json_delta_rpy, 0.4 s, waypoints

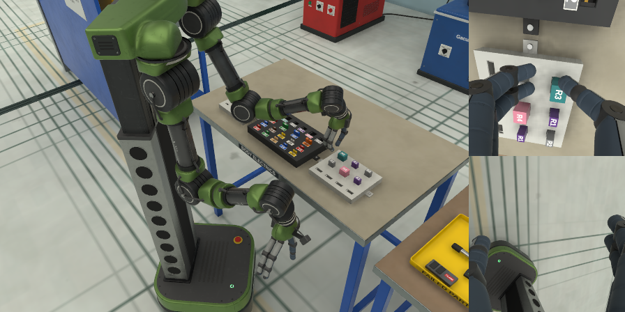R 380 -446 76, -14 -44 -89, -57 -70 44, 126, tips 0 -75 146, 12 74 147, -12 74 147. L 575 94 82, -9 -7 -99, 72 69 -11, 25, tips 0 22 146, 12 -20 147, -12 -21 147. Base. Camera 394 -1098 1080, -13 74 -66, 99 11 -7

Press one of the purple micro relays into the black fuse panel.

{"right": {"position": {"x": -0.7, "y": 0.0, "z": -0.1}, "rotation": {"roll": 0.0, "pitch": -0.1, "yaw": 0.0}, "index": {"index_x": 0.0, "index_y": -0.1, "index_z": 0.0}, "middle": {"middle_x": 0.0, "middle_y": -0.1, "middle_z": 0.0}}, "left": {"position": {"x": 77.4, "y": -56.6, "z": -21.0}, "rotation": {"roll": 0.0, "pitch": -0.7, "yaw": 0.1}, "thumb": {"thumb_x": 0.0, "thumb_y": 0.4, "thumb_z": -0.3}, "index": {"index_x": 0.0, "index_y": 0.0, "index_z": -0.3}, "middle": {"middle_x": 0.0, "middle_y": 0.0, "middle_z": -0.2}}}
